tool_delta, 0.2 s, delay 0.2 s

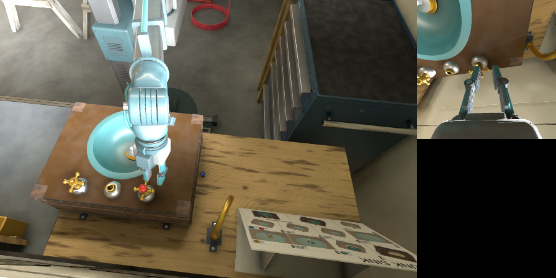R -123 578 216, -9 96 -25, 96 2 -29, 25. Camera 823, 3 87 49, 100 -3 0

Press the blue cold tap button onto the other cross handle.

R531525494514503536500
